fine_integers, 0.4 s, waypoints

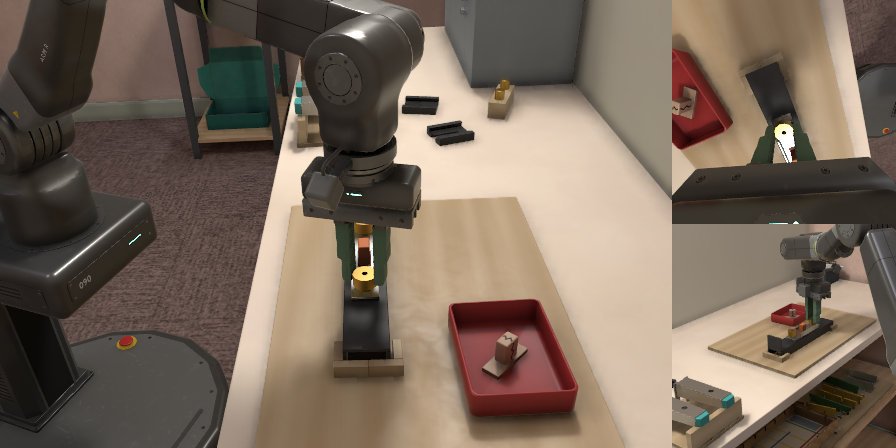R 686 -149 73, 0 0 -100, -100 -8 0, 24. Camera 889 -666 482, -35 77 -53, 92 38 -6
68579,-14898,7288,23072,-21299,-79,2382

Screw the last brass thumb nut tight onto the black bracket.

68553,-14873,7297,19707,-24450,-96,0
